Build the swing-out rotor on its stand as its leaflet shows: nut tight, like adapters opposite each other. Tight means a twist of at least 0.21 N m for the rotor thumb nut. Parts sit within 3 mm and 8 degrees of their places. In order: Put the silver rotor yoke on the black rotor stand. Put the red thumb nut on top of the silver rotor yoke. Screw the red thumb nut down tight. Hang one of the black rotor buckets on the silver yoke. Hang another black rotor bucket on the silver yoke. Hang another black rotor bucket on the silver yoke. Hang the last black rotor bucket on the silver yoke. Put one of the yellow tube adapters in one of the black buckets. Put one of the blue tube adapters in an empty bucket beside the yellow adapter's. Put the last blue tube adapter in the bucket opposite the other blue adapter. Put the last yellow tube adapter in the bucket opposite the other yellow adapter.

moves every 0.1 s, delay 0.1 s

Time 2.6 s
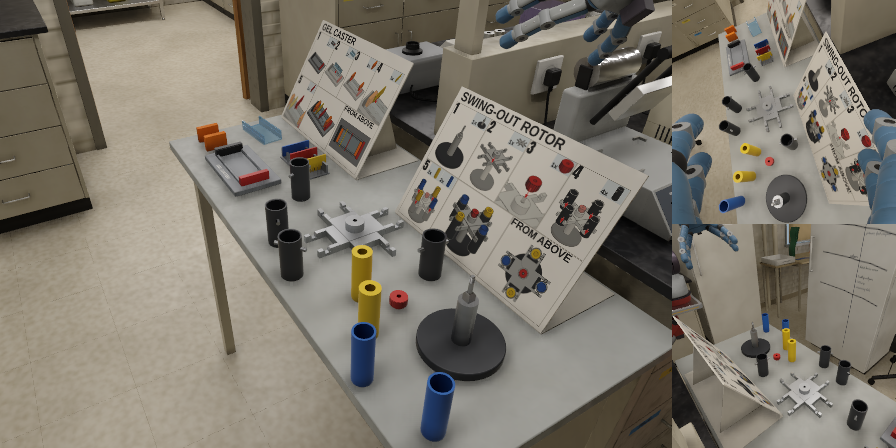C536 R571555435464572559593525527126t518426647i518574647m482574647r482426647e649472331

hold
R495504499499499500500t500504500i500496500m500496500r500504500
R488511498498496499500t500507500i500493500m500493500r500507500
R483519498497493498500t500510500i500491500m500491500r500509500
R483523498497490497500t500510500i500490500m500490500r500510500
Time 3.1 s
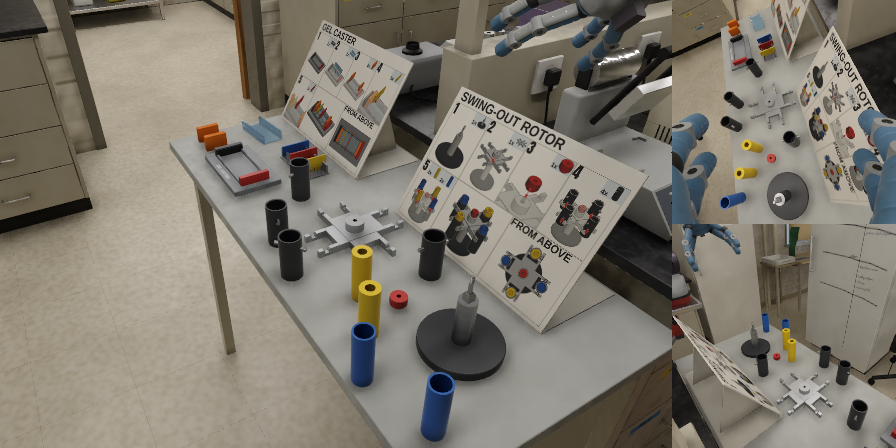C536 R568558434462574556592525530119t518432647i518568647m482568647r482432647e647472333

R483525498496487496500t500508500i500490500m500490500r500510500
R484526498495486496500t500506500i500490500m500490500r500510500
R483530498494483495500t500505500i500489500m500489500r500511500
R481536498493479493500t500506500i500489500m500489500r500511500
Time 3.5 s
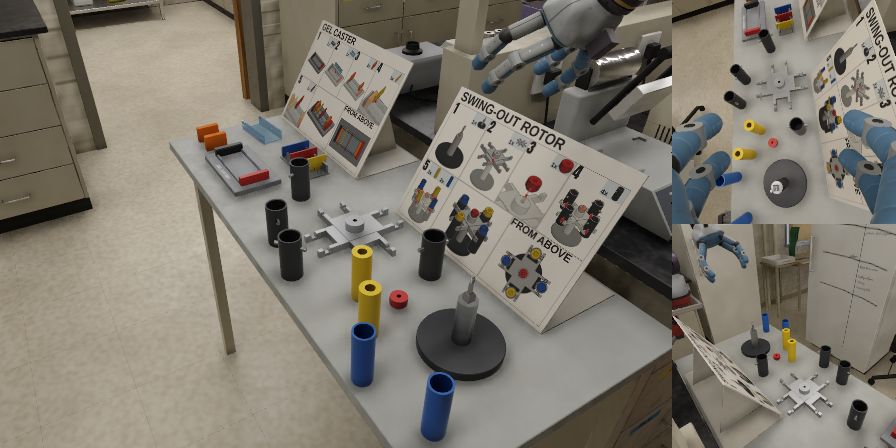C536 R561569433458579543587522545096t518443647i518555647m482555647r482445647e641473341

R477541499493474490500t500507500i500489500m500489500r500511500
R474545498493470488500t500508500i500489500m500489500r500511500
R473547497494468486500t500508500i500489500m500489500r500511500
R473548497495467485500t500508500i500489500m500489500r500511500
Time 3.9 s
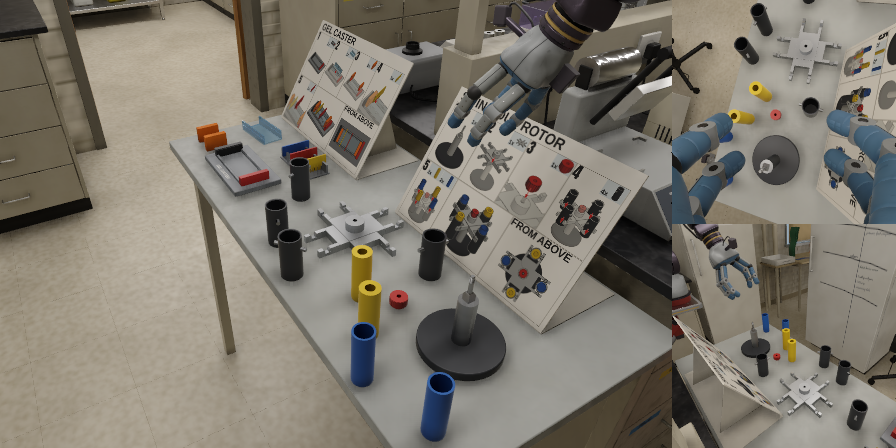C536 R551587432459589518566516573073t518452647i518541647m482541647r482459647e629479356

R474548497497467485500t500508500i500495500m500495500r500505500
R474549497499467485500t500508500i500495500m500495500r500505500
R473549496501468485500t500509500
R473549496502470486500t500505500
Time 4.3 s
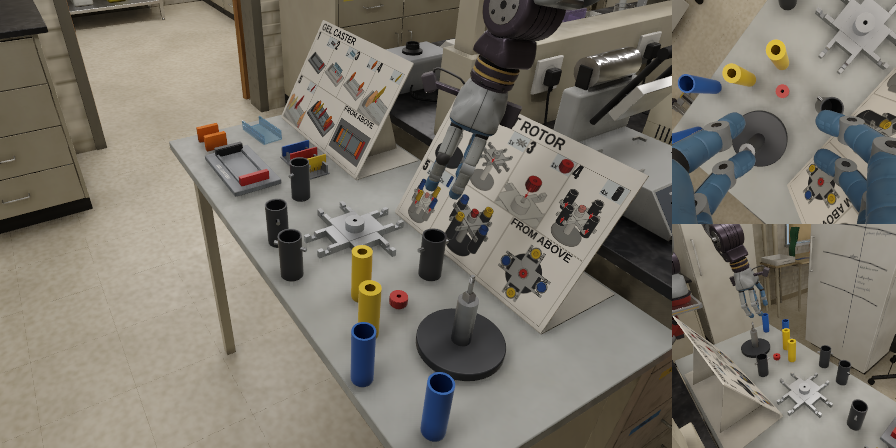C536 R540608430476597498527508596055t518462647i518533647m482533647r482467647e610491373

R474548495503472488500t500505500
R475547495505475489500t500504499i500494499m500494499r500506499
R477542496505480491500t500502500i500499500m500499500r500501500
R482534497504486494500
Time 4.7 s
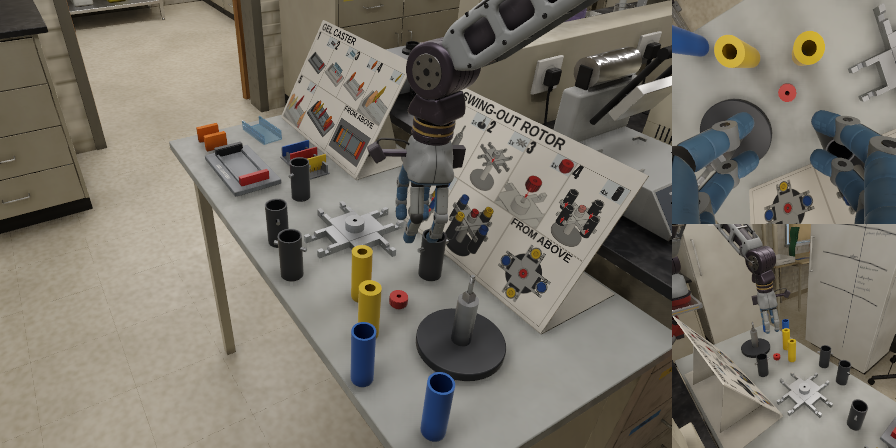C536 R530628428496600498489502599044t518469647i518529647m482529647r482471647e592507380

R489521498502491497500i500502500m500502500r500498500
hold
R499501500
hold
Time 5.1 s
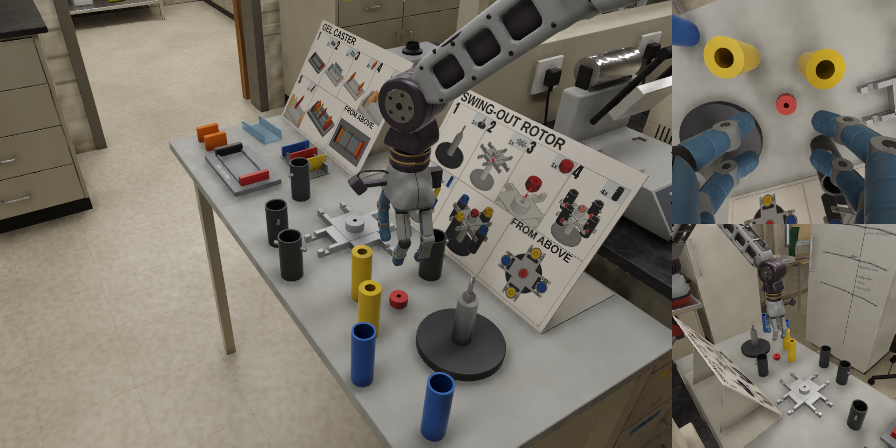C536 R526635428500600500478500598046t518469647i518531647m482531647r482469647e584515381

hold
R502504501
R504510503501501500500
R504521503
R501532501500501500500
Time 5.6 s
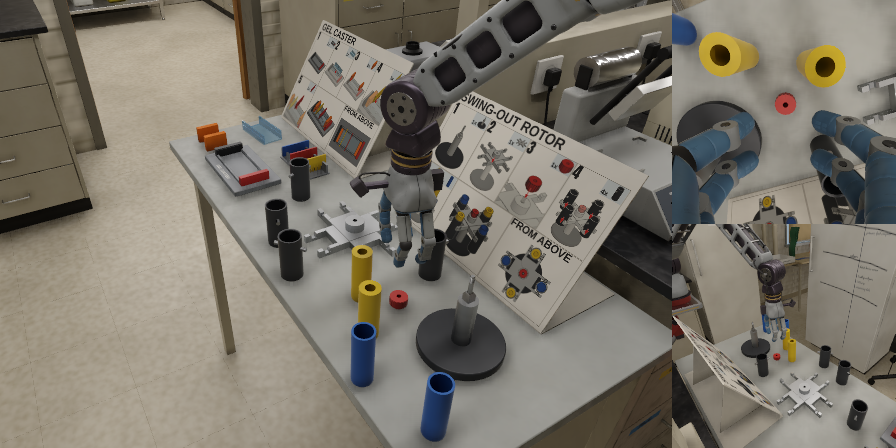C536 R527637428500600500479500598046t518469647i518531647m482531647r482469647e584516382

R500540500
R500542500
R500539500
R500535500
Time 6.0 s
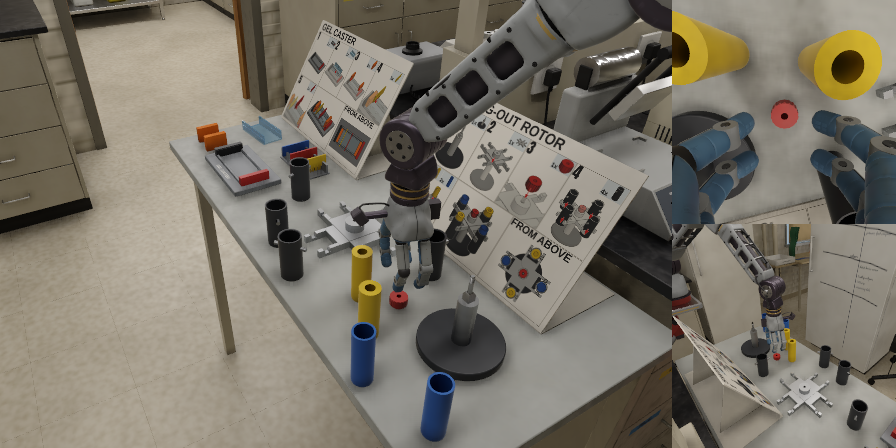C536 R527653428500600500479500598046t518469647i518531647m482531647r482469647e580525386

R500527500
R500520500
R500513500
R500508500
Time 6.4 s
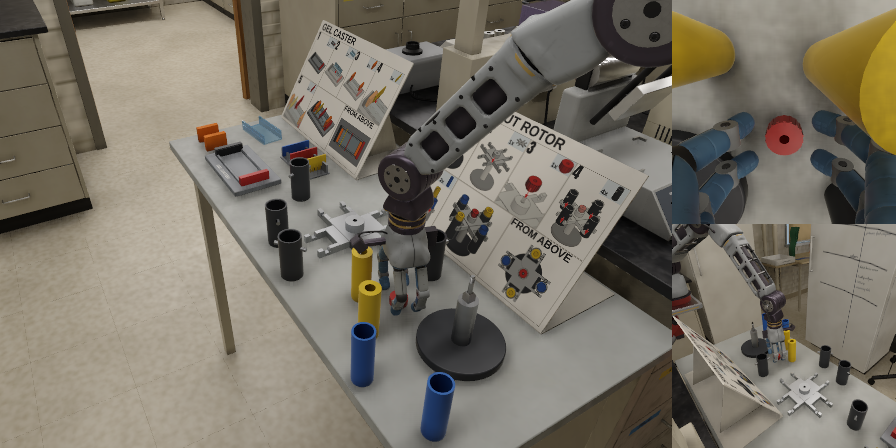C536 R527665428500600500479500598046t518469647i518531647m482531647r482469647e577533388

R500503500
R500501500
hold
hold
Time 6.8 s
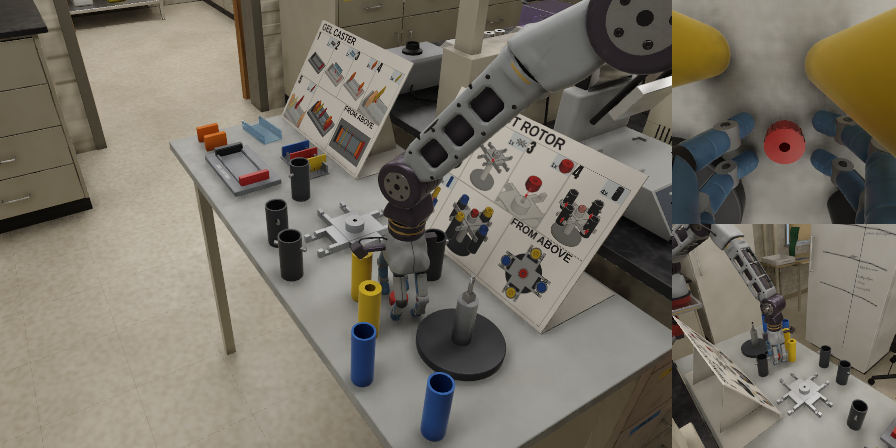C536 R527667428500600500479500598046t518469647i518531647m482531647r482469647e576534389

Rt500503500i500498500m500498500r500502500
Rt500506500i500494500m500494500r500506500
Rt500509500i500491500m500491500r500509500
Rt500510500i500489500m500489500r500511500
Rt500511500i500489500m500489500r500511500
Rt500511500i500489500m500489500r500511500
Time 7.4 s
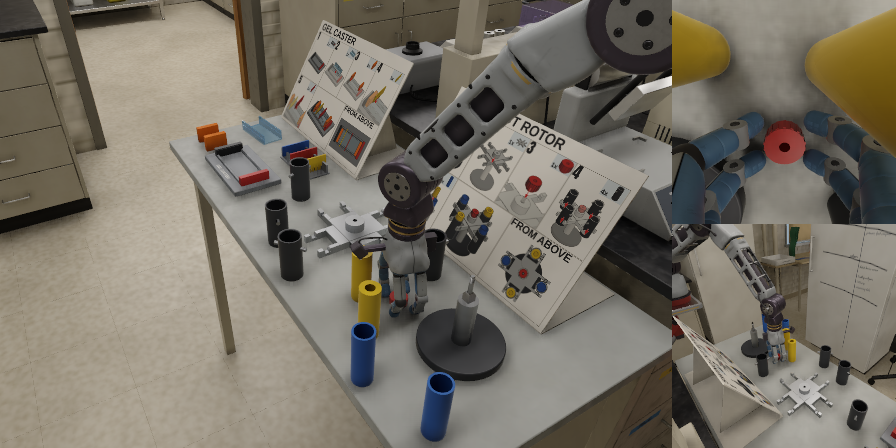C536 R527667428500600500479500598028t518478647i518523647m482523647r482477647e576534389

Rt500506500i500494500m500494500r500506500
Rt500504500i500494500m500495500r500505500
Rt500505498i500494498m500494498r500506498
Rt500508496i500489495m500489495r500511495
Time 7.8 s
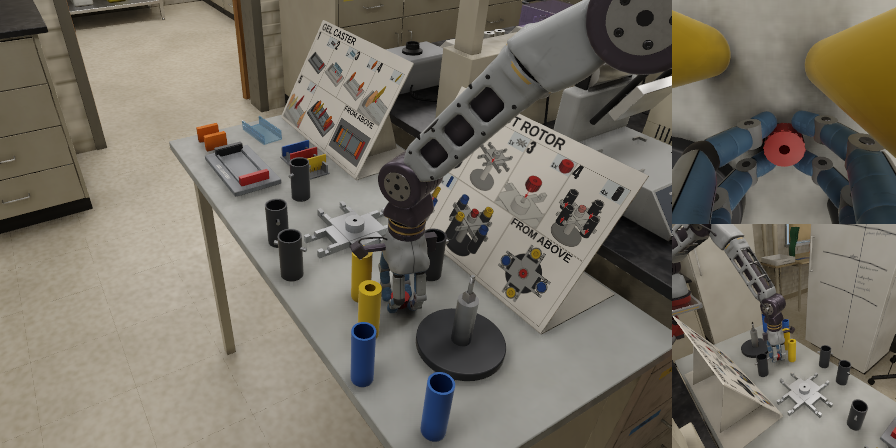C536 R527667428500600500479500598011t518487647i518514647m482514647r482486647e576534389

hold
Rt500506498m500492497r500509497
Rt499506498i500492497m500492497
Rt499507498i500491497m500491497r500509497
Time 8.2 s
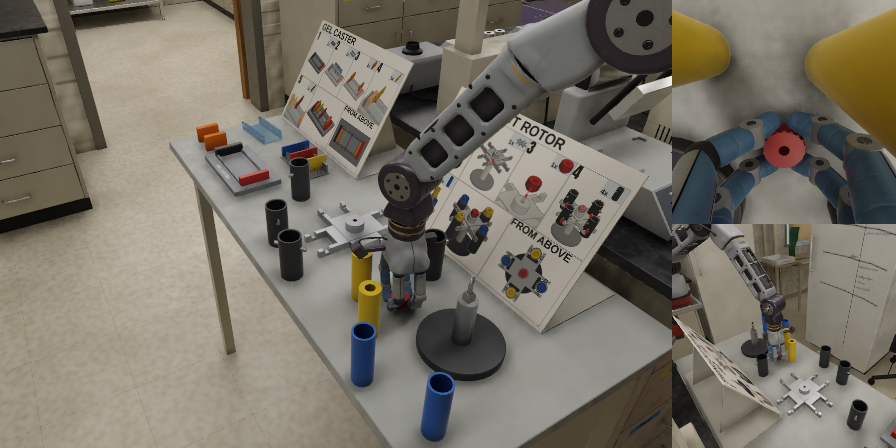C536 R527667428500600500479500598005t519490646i518511646m482511646r482490646e576534389

hold
R500499502t500506498i500492497m500492497r500507497
R500497512500503500500t500504498i500493498m500494498r500506498
R500495522500507500500i500495498m500495498r500504498
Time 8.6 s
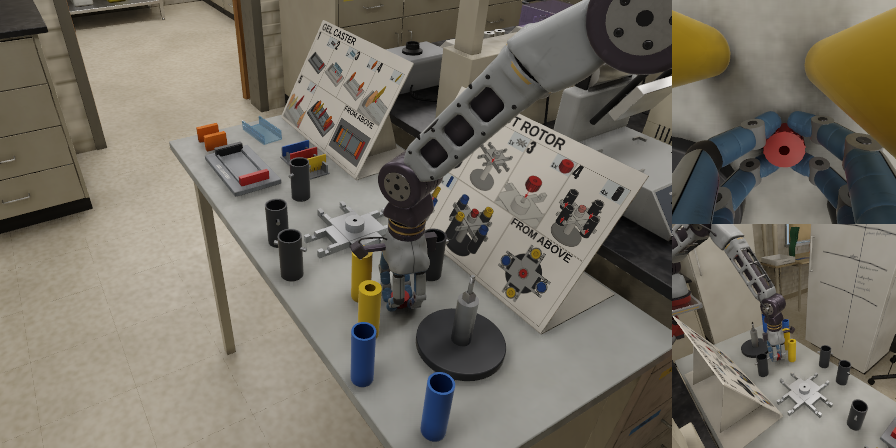C536 R527667429500600500479500598004t519491646i518511646m482511646r482490646e576534389

R500496527500512500500t499503499m500496499
R500499527500514500500t499502499i500496499m500497499r500503499
R500500523500513500500
R500501518500509500500
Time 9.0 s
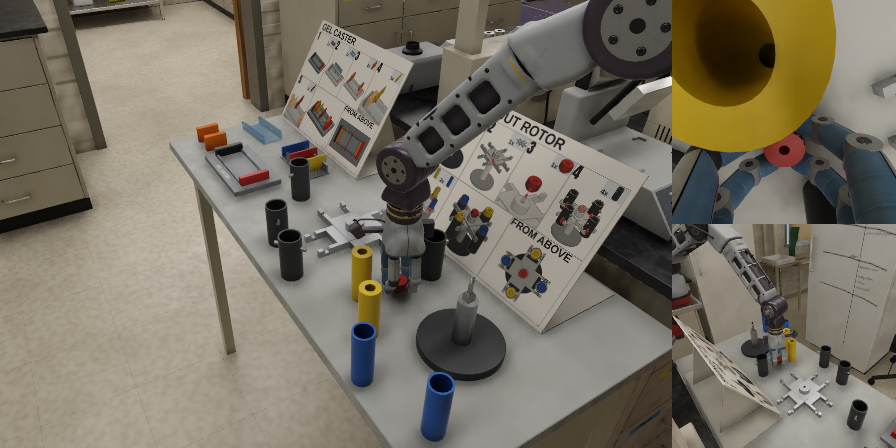C536 R527665439500600500494500600005t519490646i518511646m482511646r482489646e578538394

R499504509501505500500i500496498
R499506503
R500506500
R500504500
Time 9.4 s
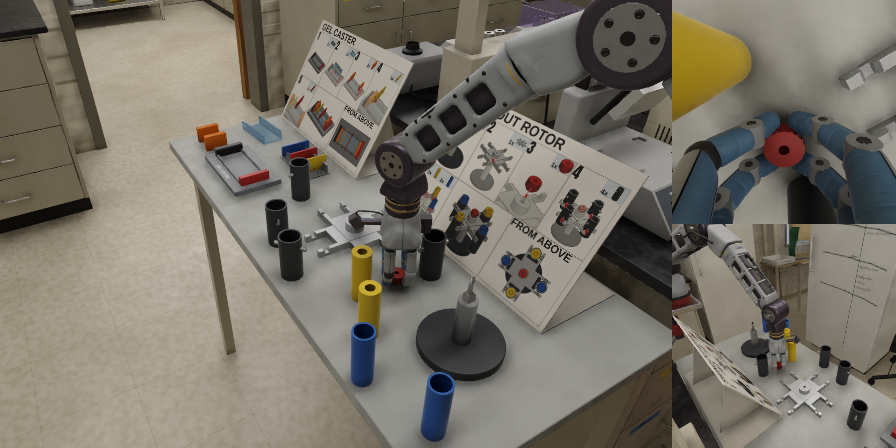C536 R527667444500600500503500600006t519490646i518511646m482511646r482489646e578541396

Rt499504498i500495498m500496498r500505498
Rt499505498i500494498m500494498r500507497
Rt499506498i500492497m500492497r500508497
R501502500t500507497i500490496m500490496r500510496
Rt500505498i500493497m500493497r500507497
Rt500501499i500498499m500498499r500502499
Rt500499500i500501500m500501500r500499500
Ri500501500m500501500r500499500
Rt499499500i500501500m500501500r500499500
Rt499498500i500501500m500502500r500499500
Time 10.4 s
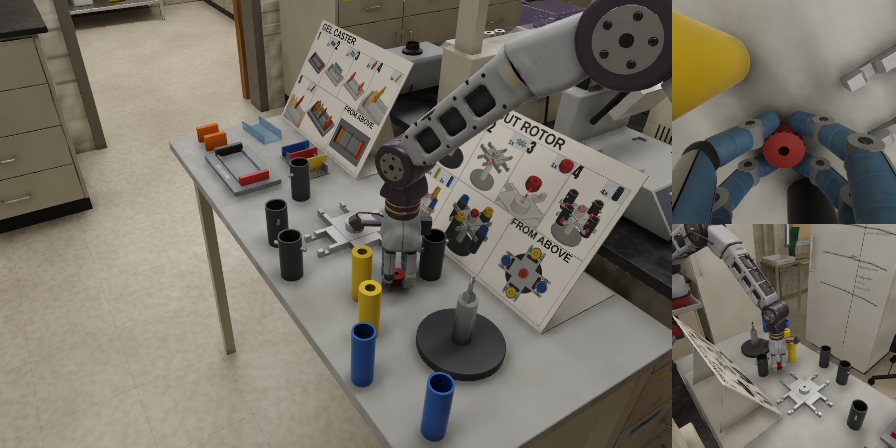C536 R527667444500600501503499600006t519489646i518512646m482511646r482488646e578541396

Rt499496500i500504500m500504500r500496500
Rt500490501i500509501m500510501r500491501
Rt500485501i500515501m500514501r500486501
Rt500483501i500517501m500512501r500483501
Rt500486500i500514500m500509500r500485500
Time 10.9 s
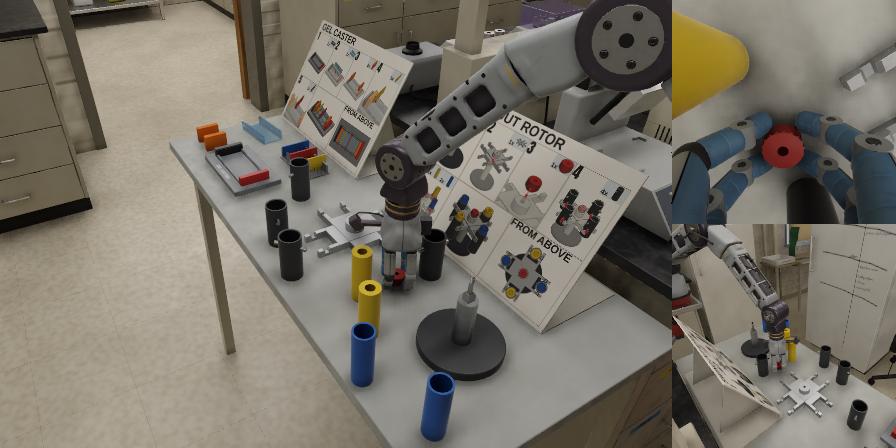C536 R527667444500600501503499600023t519480646i518520646m482520646r482481646e578541396

R500502500499500500500t500491500i500510500m500506500r500489500
Ri500504500m500503500r500495500
Rt500503500i500497500m500500501r500502500
Rm500499501r500503501
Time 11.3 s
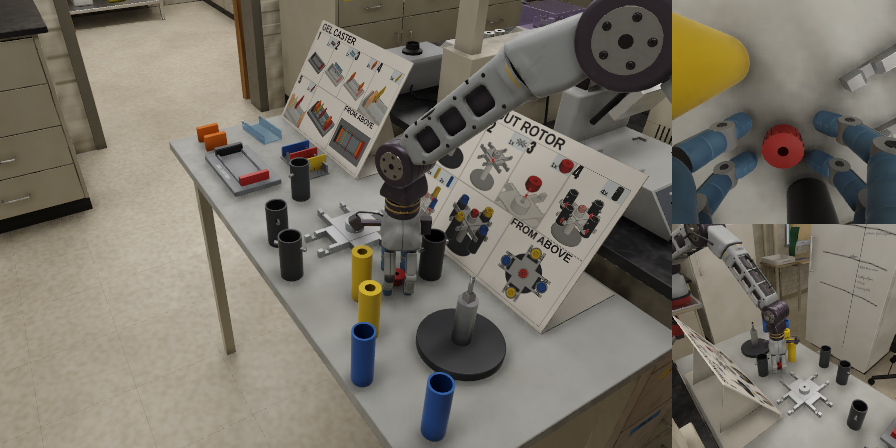C536 R527667444500600500503500600049t519466646i518532646m482527646r482468646e578542396

Rt500504501i500496501r500504501
Rt500504500i500496500r500504500
Ri500496499m500495499r500505499
R501501499t500509498i500487497m500486497r500513497
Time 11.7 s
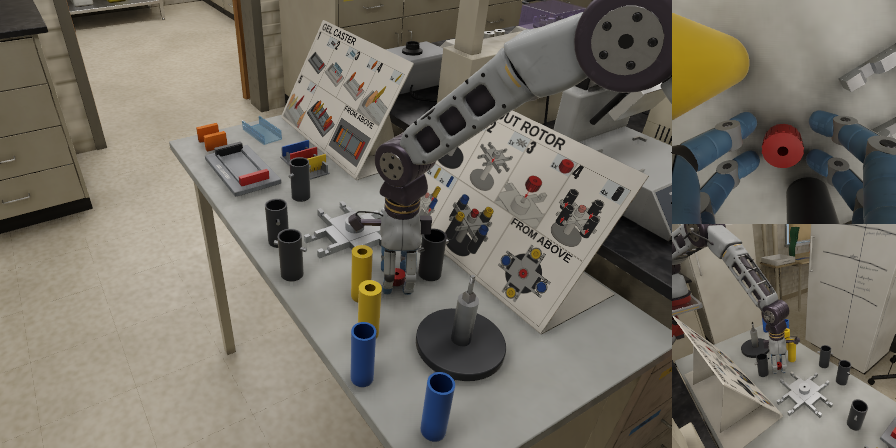C536 R527667444500600500503500600041t519471647i518528647m482527647r482471647e578542396

R501490499t500513497i500481495m500480494r500519495
R500476500t500511497i500485496m500486496r500515496
R499462502500499500500t500494502i500510503m500511503r500491503
R497456504500497500500
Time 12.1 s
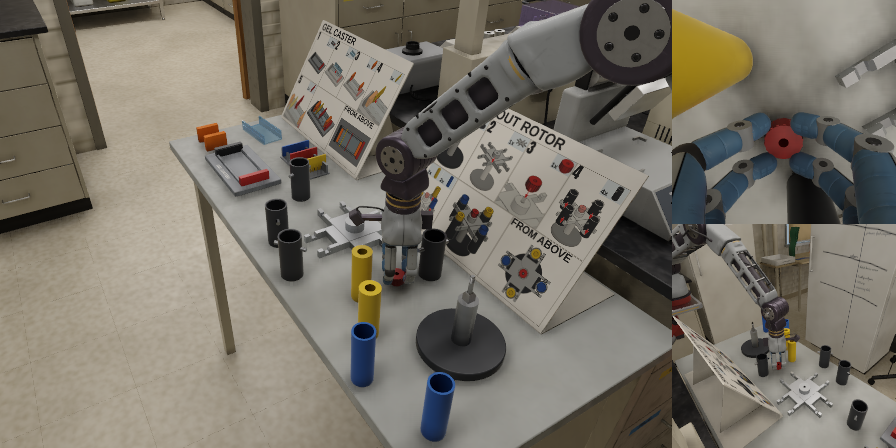C536 R527663444500600500503500600011t519484644i518511642m482510642r482488642e579538395

R495453510500495500500
R492454516500493500500i500505501
R490457520500492500500
R489461521500492500500
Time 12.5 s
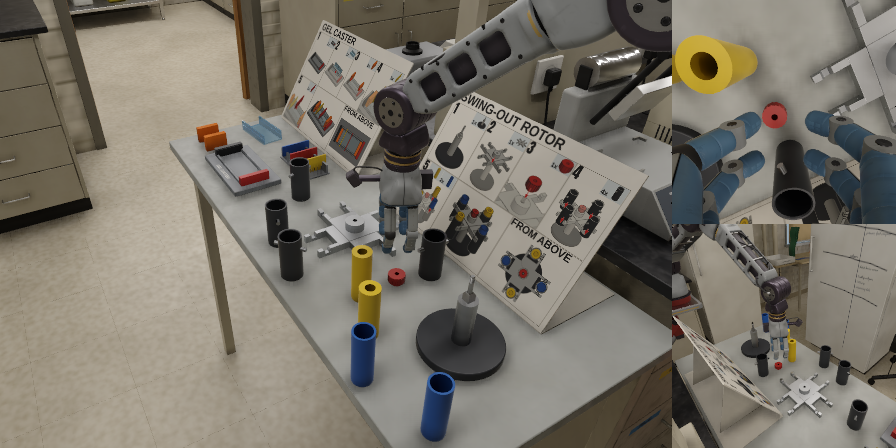C536 R525644448500600500496500600035t519474647i518526647m482525647r482474647e583530393

R491469519500494500500
R493477515500496500500
R496488508
R498496503
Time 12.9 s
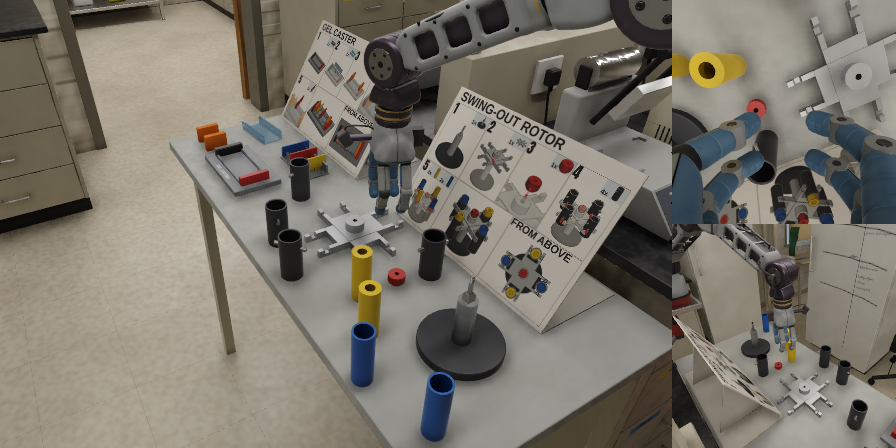C536 R521630455500600500487500599036t519474647i518526647m482526647r482474647e584530395

hold
hold
R500500499
R499500499
R498500497500499500500 B499500498
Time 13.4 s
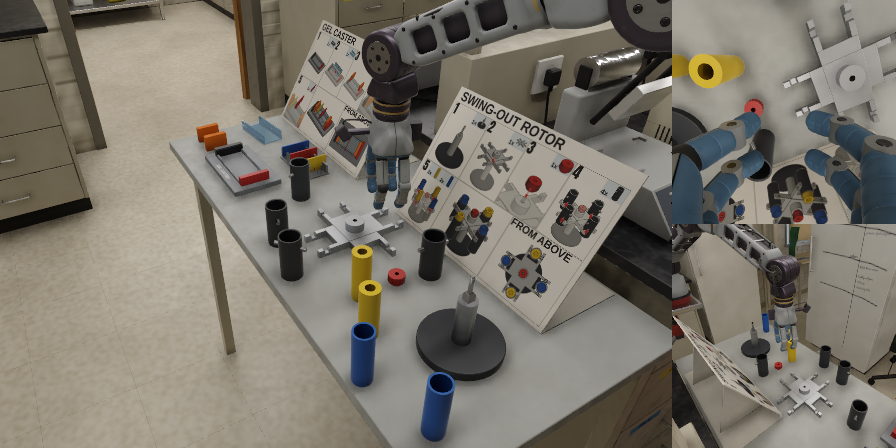C536 R521629456500600500487500599036t519474647i518526647m482526647r482474647e584531395

R496500495 B499500496
R495500493500499500500 B499500495
R494500492500499500500 B499500494
R493500490500498500500 B498500493
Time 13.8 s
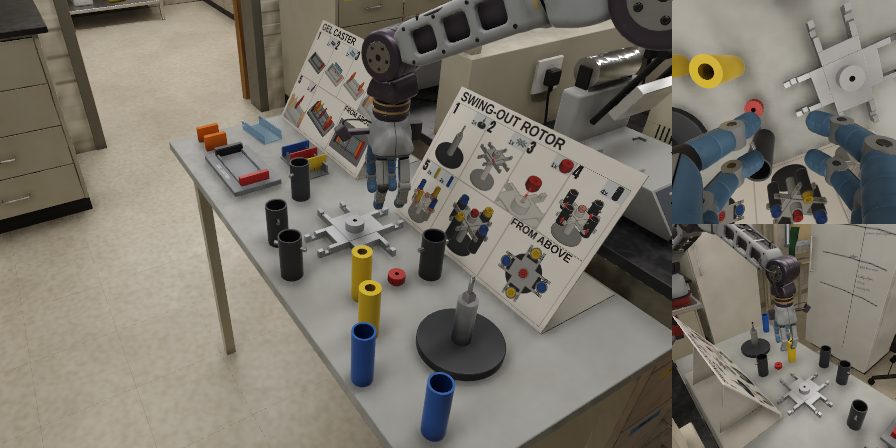C536 R521629456500600500487500599036t519474647i518526647m482526647r482474647e583530395

R492500488500498500500 B497500491
R490500486500498500500 B497500490
R489500484500498500500 B497500489
R488500482500497500500 B496500488
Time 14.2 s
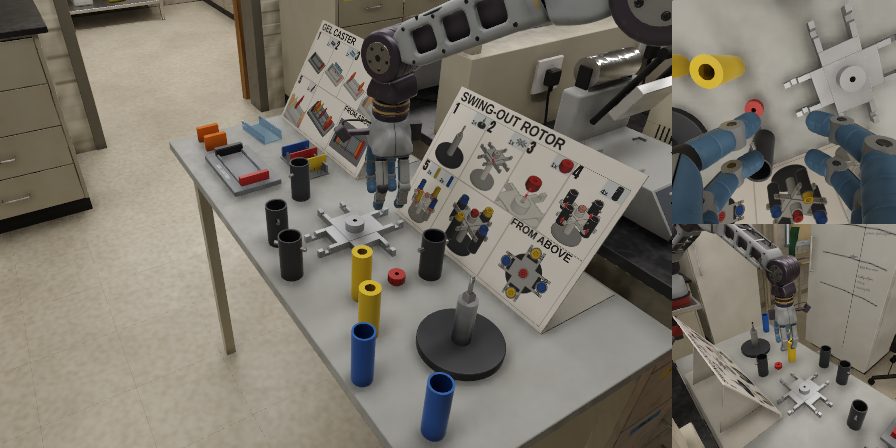C536 R521629456500600500486500599036t519474647i518526647m482526647r482474647e584530396

R488500481500497500500 B496500486
R486500480500497500500 B495500485
R484501477500497500500 B495499484
R484500476500497500500 B495499483
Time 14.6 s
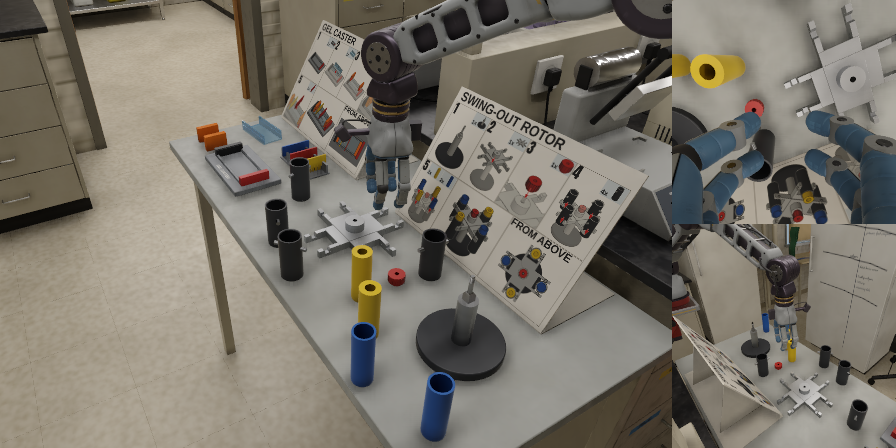C536 R521629456500600501486499599036t519474647i518526647m482526647r482474647e584528397

R483500475499497500500 B495500482
R483499473499496500500 B495500481
R482500472500496500500 B494499480
R480500470500496500500 B494499479
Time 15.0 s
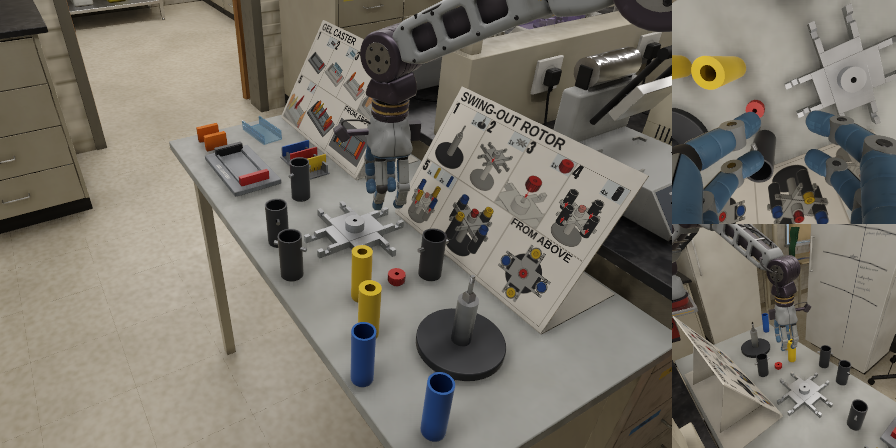C536 R521629456500600500487500599036t519474647i518526647m482526647r482474647e584527398

R480500469500495500500 B493499479
R480500468500495500500 B493499478
R479500467500496500500 B493499477
R478500466500496500500 B493499476
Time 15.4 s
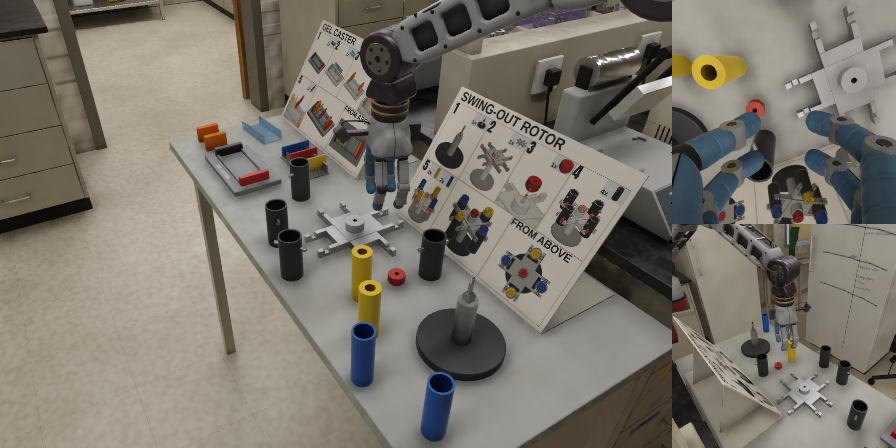C536 R521629456500600500486500599036t519474647i518526647m482526647r482474647e585525400

R478500465500495500500 B493498476
R478500465500495500500 B493498476
R477500464499495500500 B493498475
R477499462499495500500 B493498475
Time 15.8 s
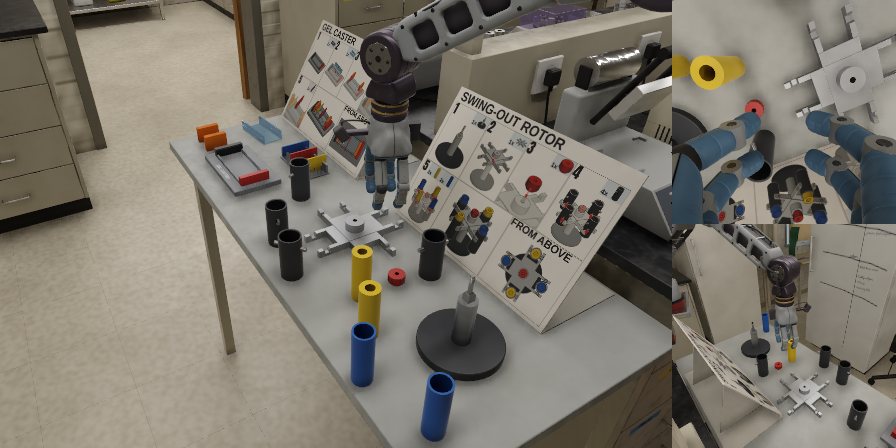C536 R520629456500600501486499599036t519474647i518526647m482526647r482474647e586523403

R478501463500495500500 B492498475
R478500462500495500500 B492498475
R477500463500495500500 B492497474
R477500462500494500500 B493497474
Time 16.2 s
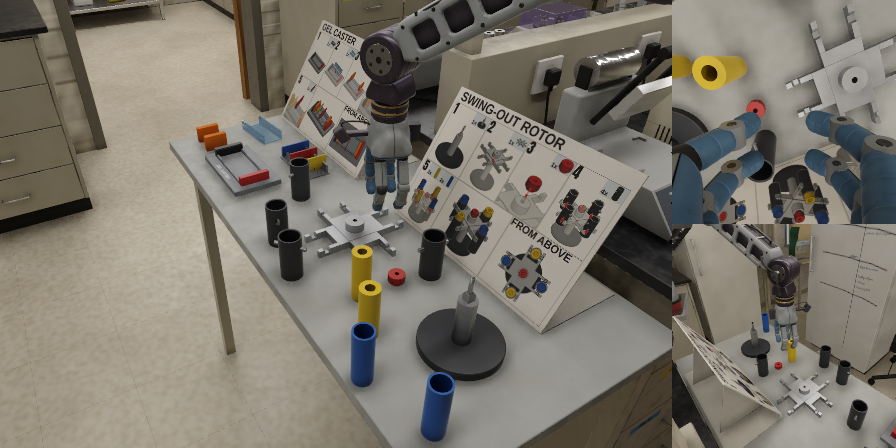C536 R521629455500600500486500599036t519474647i518526647m482526647r482474647e587522405

R477500462500494500500 B493498475
R478500462500495500500 B493498475
R478500462500495501500 B493497475
R478500463499495501500 B493496475
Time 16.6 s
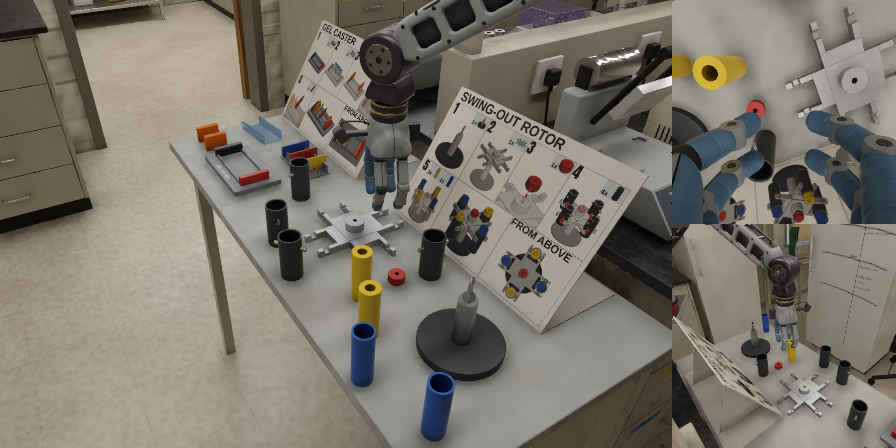C536 R520629455500600501486499599036t519474647i518526647m482526647r482474647e588521407

R479499463499495500500 B493497475
R479501464500496500500 B493497476
R480500463500496500500 B494497477
R480501466500495500500 B494497477
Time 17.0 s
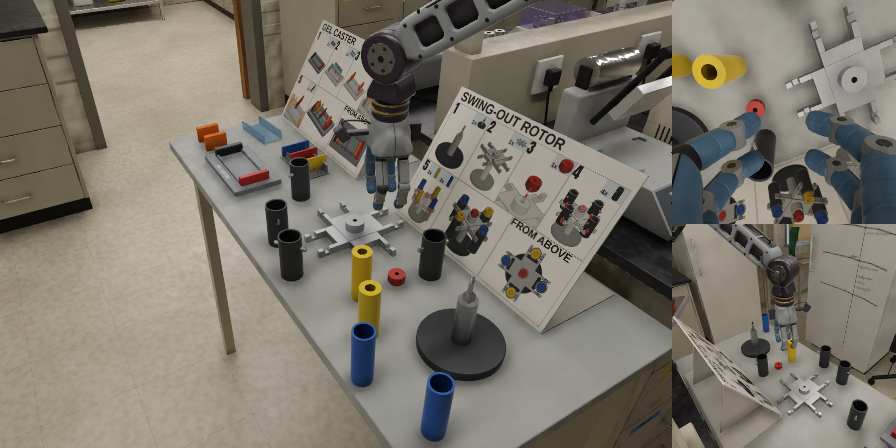C536 R520629455500600500486500599036t519474647i518526647m482526647r482474647e589520410

R481499466500495500500 B494497477
R482500468500496500500 B494496478
R482500468499496500500 B495496479
R483500470499496500500 B495497480
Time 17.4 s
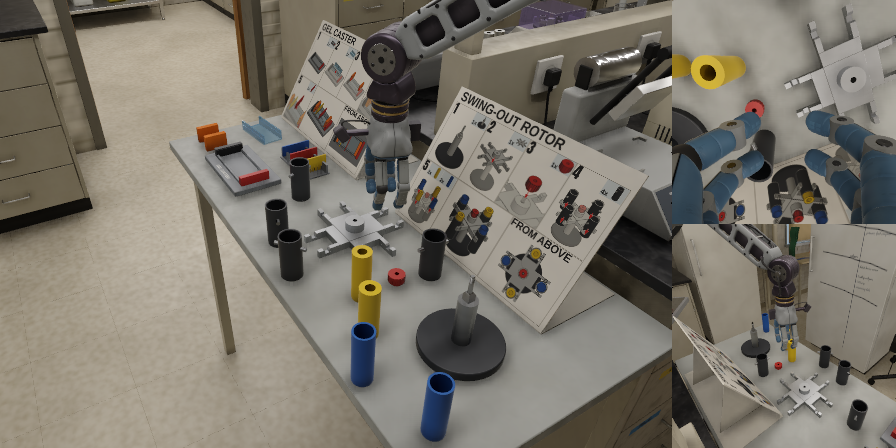C536 R521629456500600501486499599036t519474647i518526647m482526647r482474647e590520412

R484500471500496500500 B495498481
R485500472500496500500 B495497482
R485500474500497500500 B496497483
R486500476500497500500 B496497484
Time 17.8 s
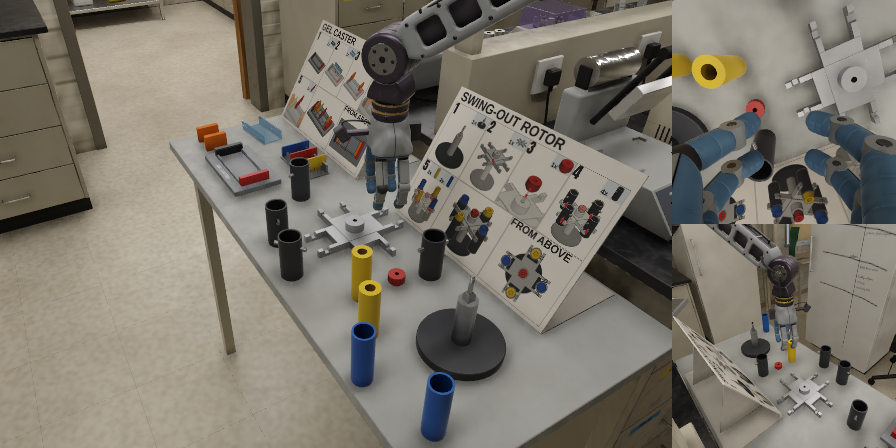C536 R521629456500600500486500599036t519474647i518526647m482526647r482474647e591520414

R487500476500497500500 B497497485
R489501479500497500500 B497497486
R490500481500497500500 B497498488
R490499483 B497498489
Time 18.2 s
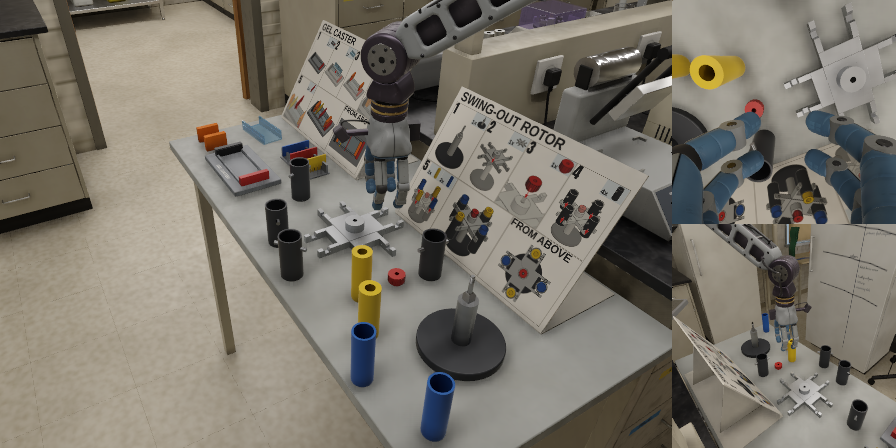C536 R521629456500600500486500599036t519474647i518526647m482526647r482474647e592520416

R491500484500498500500 B498498490
R493500487 B498499491
R494500488 B498499493
R495500491500499500500 B499499494
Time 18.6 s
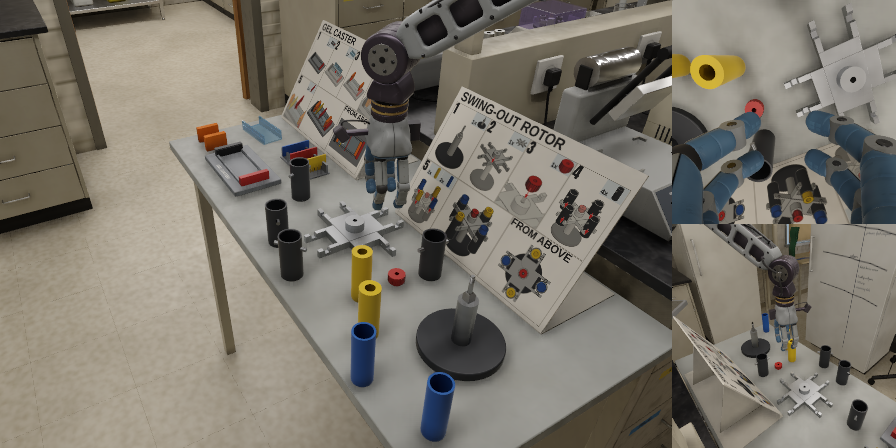C536 R521629456500600500486500599036t519474647i518526647m482526647r482474647e593520417

R496501493 B499499495
R497500495 B499499496
R499500497500499501500
hold
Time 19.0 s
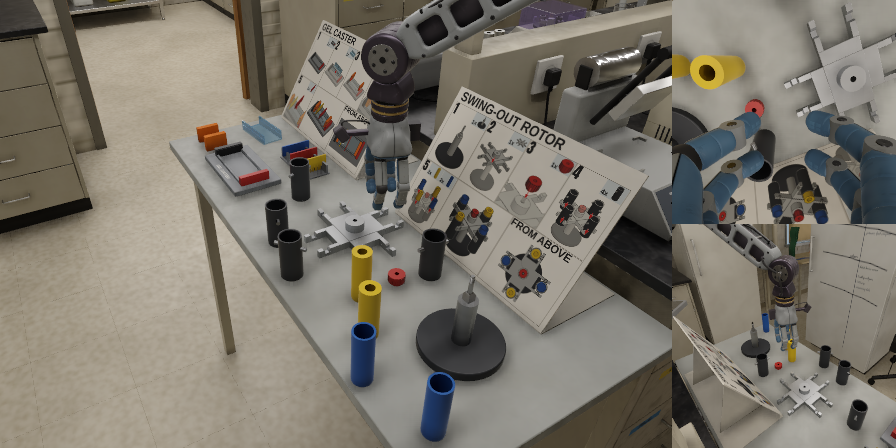C536 R521629456500600501487500599036t519474647i518526647m482526647r482474647e593520417

hold
hold
hold
R496506509t500498500i500502500m500502500r500498500
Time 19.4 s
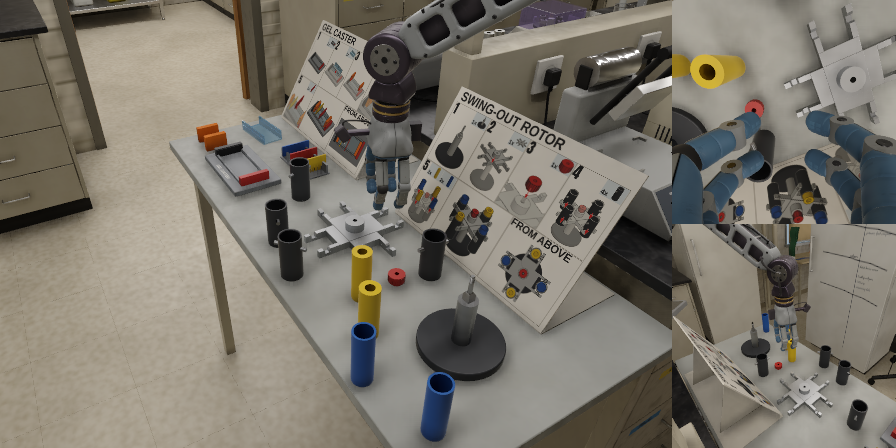C536 R521629456500600501486499599036t519474647i518526647m482526647r482474647e594519417

R492513518t500495500i500505500m500506500r500495500
R489523526t500492500i500509500m500509500r500492500
R487527529t500490500i500511500m500511500r500490500
R486531532t500491500i500510500m500509500r500490500
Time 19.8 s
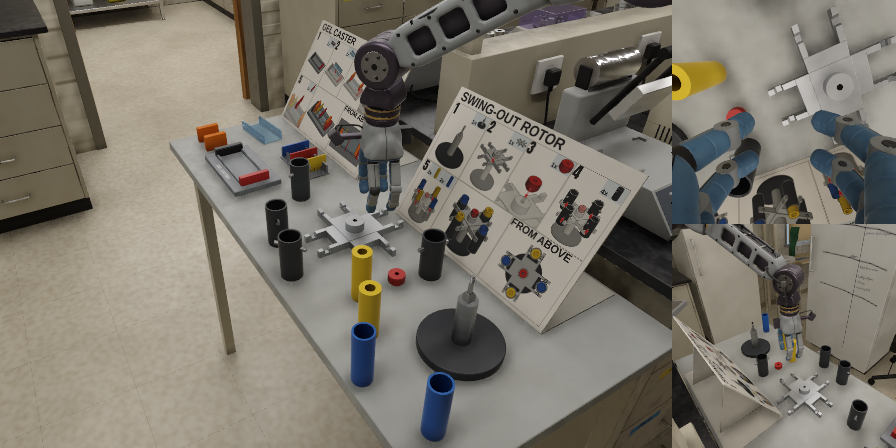C536 R517635464500600500486500599049t519467647i518532647m482532647r482468647e591527421

R486531532500500500500m500506500
R487529530r500497500
R488526526
R491519519
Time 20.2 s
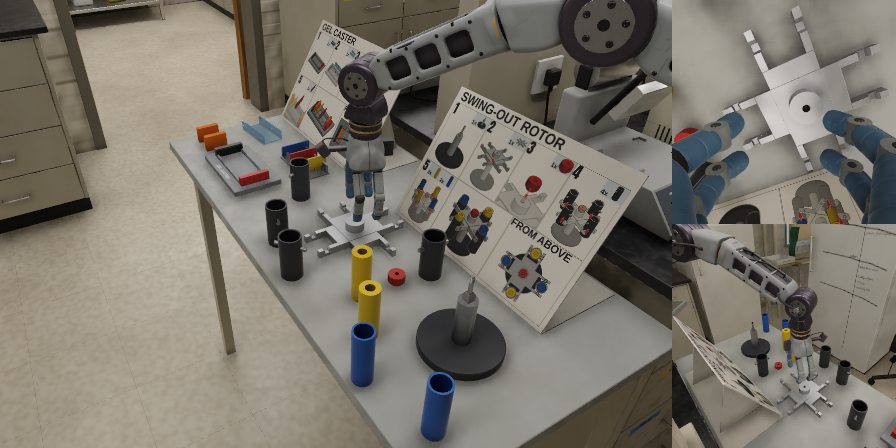C536 R512648477500600500486500599064t519460647i518540647m482539647r482460647e586547430

R494514513
R497507507
R499503502500501500500
hold
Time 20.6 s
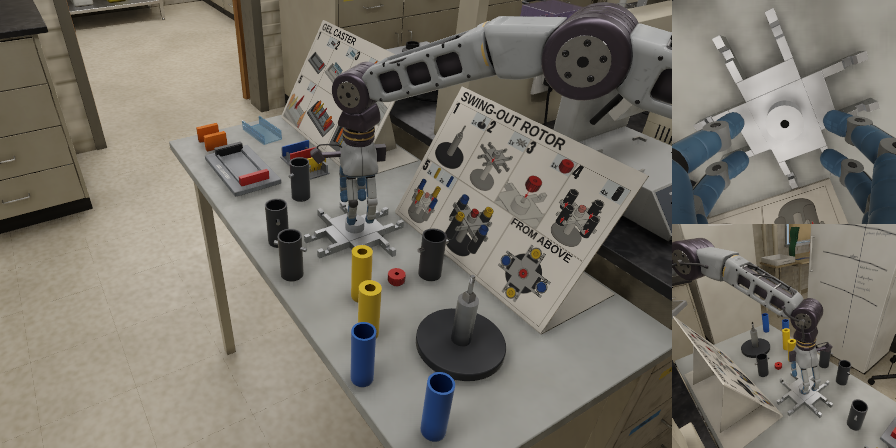C536 R509653482500600500486500599064t519460647i518540647m482540647r482460647e584559433

R500500500500500500500
hold
R500501500t500502500i500498500m500498500r500502500
R499509500t500505500i500495500m500495500r500505500
R498518500t500509500i500492500m500491500r500509500
R498521500t500510500i500490500m500489500r500511500
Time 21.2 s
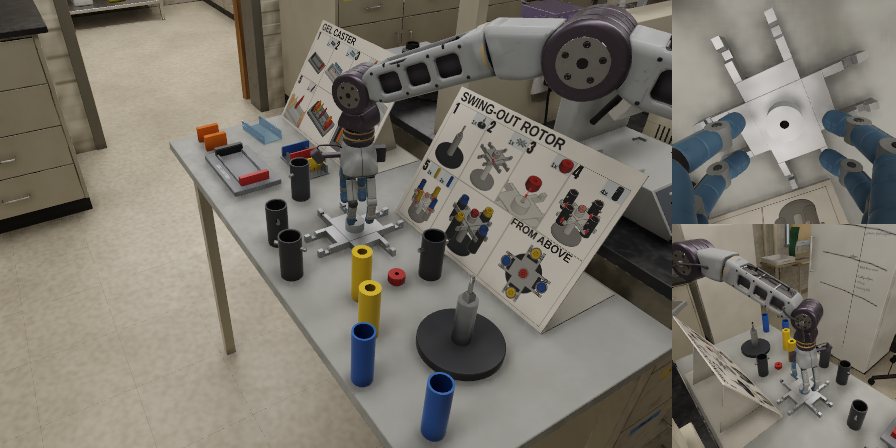C536 R509654482500600500487500599060t519462647i518538647m482538647r482462647e584560433

R499518500t500511500i500489500m500489500r500511500
R500513500t500511500i500488500m500489500r500511500
R500508500t500511500i500488500m500489500r500511500
Rt500506500i500489500m500494500r500506500
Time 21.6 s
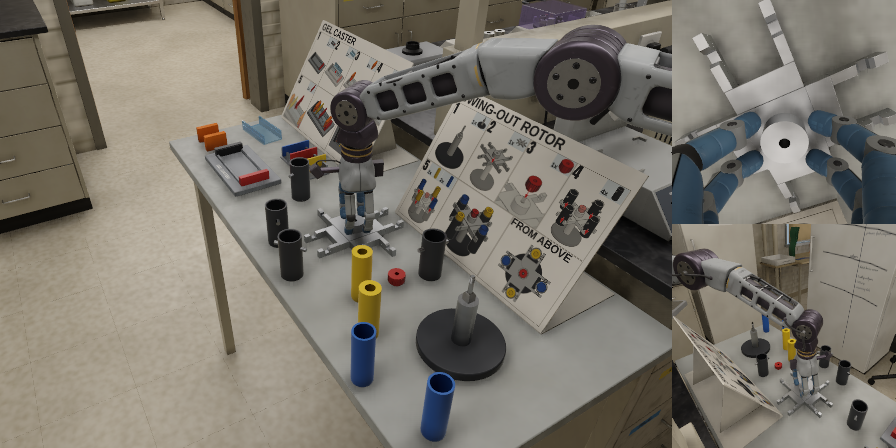C536 R509662482500600500487500599034t519476647i518526647m482525647r482475647e583567434

Rt500506500i500494500m500494500r500506500
Rt500506498i500493498m500493498r500507498
R500501500t500515494i500481491m500481492r500519492
Rt500515493i500479490m500480491r500519491
